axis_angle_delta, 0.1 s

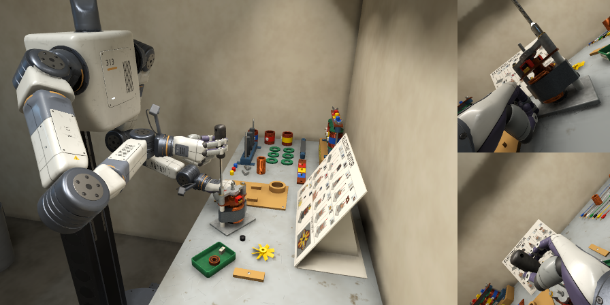R 437 -19 313, 61 78 -10, 78 -62 -6, 25, tips 17 24 125, 25 63 126, 7 64 126, -10 43 56, -22 41 51. L 462 91 16, 63 -11 -77, -76 13 -64, 0, tips 21 -44 80, 17 -51 125, 6 -44 74, -10 -41 66, -22 -39 60. Base. Camera 668 -846 644, -22 89 -39, 97 24 -1

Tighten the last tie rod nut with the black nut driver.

right position: 0.3 0.3 -0.4; rotation: 0.05 0.27 -0.96 2.6; gripper: 1.0; thumb: 0.5 4.6 -2.2; index: -0.4 -2.2 -0.9; middle: -0.2 -2.5 -1.3; ring: 0.0 0.0 0.0; little: 0.0 0.0 0.0
left position: 0.1 0.3 -1.6; rotation: 0.35 0.94 0.06 1.7; thumb: 0.0 0.0 0.0; index: -0.1 0.1 -0.1; middle: 0.0 0.0 0.0; ring: 0.0 0.0 0.0; little: 0.0 0.0 -0.1
base: 0.0 0.0 0.0
